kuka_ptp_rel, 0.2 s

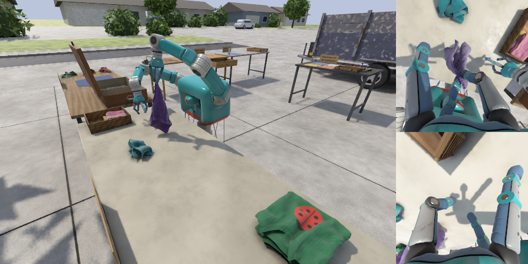R joints 110 57 -95 99 -63 66 58, 488 -138 88, 1 24 -97, -100 2 -1, 34, tips 0 -24 123, 92 0 112, 0 23 123, -97 0 108. L joints 136 46 -81 75 -58 105 42, 445 100 367, 16 0 -99, 93 -34 15, 0, tips 0 7 124, 76 0 122, 0 -6 127, -75 0 122. Torso joints 298. Base. Camera 892 1174 640, -50 -72 -49, -82 58 -1

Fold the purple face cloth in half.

R: GRIP(33.6)
L: PTP_REL {A1 0.01, A2 -0.03, A3 0.00, A4 -0.07, A5 0.00, A6 0.03, A7 -0.03}
